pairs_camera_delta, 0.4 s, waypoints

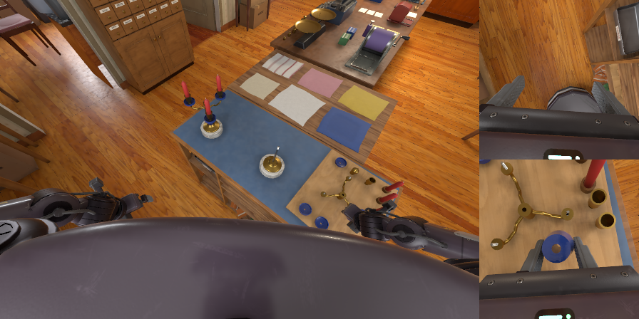R 443 223 670, 33 18 93, 66 66 -36, 46. L -377 171 610, -16 23 96, 86 -44 25, 110. Base. Camera 1539, 0 -49 -87

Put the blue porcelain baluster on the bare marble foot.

R: position x=-31 y=-146 z=-7 rotation rx=+3.6 ry=-5.7 rz=-13.3 grip=-6 | L: position x=+0 y=+0 z=+0 | base forward=+0 left=+0 turn_left=+0.0
